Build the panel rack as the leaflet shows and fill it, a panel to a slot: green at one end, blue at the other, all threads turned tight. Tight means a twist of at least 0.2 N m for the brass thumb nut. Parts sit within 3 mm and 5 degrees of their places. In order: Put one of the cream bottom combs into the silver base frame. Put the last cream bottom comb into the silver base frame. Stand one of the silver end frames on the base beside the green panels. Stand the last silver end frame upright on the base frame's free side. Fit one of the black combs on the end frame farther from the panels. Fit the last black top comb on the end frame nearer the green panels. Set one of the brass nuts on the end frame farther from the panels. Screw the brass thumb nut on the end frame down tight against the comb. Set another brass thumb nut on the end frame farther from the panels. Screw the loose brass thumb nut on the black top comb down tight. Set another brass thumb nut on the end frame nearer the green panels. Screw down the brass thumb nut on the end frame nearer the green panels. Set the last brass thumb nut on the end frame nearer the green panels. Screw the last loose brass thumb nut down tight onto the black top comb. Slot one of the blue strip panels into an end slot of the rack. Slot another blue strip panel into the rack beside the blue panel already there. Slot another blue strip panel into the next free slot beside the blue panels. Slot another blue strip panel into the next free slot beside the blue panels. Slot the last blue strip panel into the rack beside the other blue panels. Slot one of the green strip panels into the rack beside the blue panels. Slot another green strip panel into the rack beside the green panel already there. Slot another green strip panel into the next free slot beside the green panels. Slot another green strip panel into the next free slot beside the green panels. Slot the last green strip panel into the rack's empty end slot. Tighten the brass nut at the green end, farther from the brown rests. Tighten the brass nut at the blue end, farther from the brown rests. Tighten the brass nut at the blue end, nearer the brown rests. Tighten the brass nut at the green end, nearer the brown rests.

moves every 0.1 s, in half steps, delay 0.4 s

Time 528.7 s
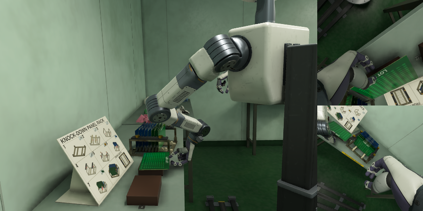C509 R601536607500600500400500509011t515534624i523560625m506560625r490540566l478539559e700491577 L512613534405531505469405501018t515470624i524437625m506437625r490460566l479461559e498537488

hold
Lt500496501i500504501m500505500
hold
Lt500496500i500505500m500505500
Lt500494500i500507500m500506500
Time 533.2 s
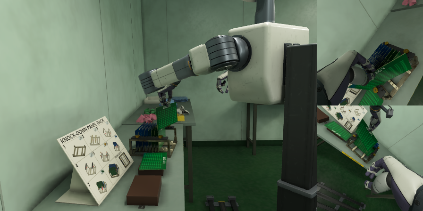C509 R601536607500600500400500509011t515534624i523560625m506560625r490540566l478539559e700491577 L510550594498600502587503450000t515460624i524449625m507448625r490457556l478458551e492510503

hold
hold
hold
L482510505500498500500
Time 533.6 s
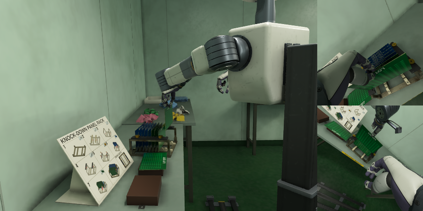C509 R601536607500600500400500509011t515534624i523560625m506560625r490540566l478539559e700491577 L513554602493600501597507478000t515460624i524449625m507448625r490457556l478458551e510509518

L464522507502496501500
L460532502506496499500
L469534496508498498500
L482522495508500498500
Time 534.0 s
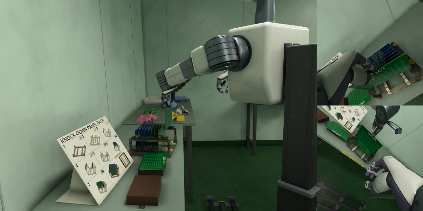C509 R601536607500600500400500509011t515534624i523560625m506560625r490540566l478539559e700491577 L512554602493600501597507479000t515460624i524449625m507448625r490457556l478458551e511509518

hold
hold
hold
hold
